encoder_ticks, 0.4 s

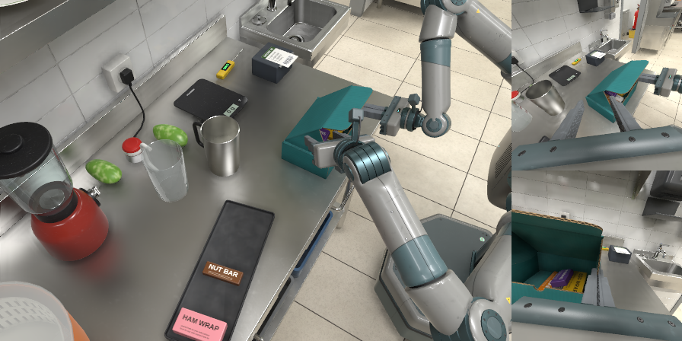R joints 125 -5 -120 129 -133 105 143, 591 25 100, 97 -11 -21, -11 -99 2, 2. L joints 119 72 -90 107 -59 61 -15, 601 308 230, 49 -64 -59, -80 -60 0, 62. Torso joints 545. Base. Camera 459 981 968, 27 -55 -79, -91 -42 -1
3467,1993,685,3520,540,3243,3673,2,3405,2866,1024,3262,1375,2745,1875,62,545,0,0,2048

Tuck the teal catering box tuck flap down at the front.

3467,1992,684,3520,539,3244,3674,3,3348,2789,1069,3079,1536,2865,1613,85,545,0,0,2048
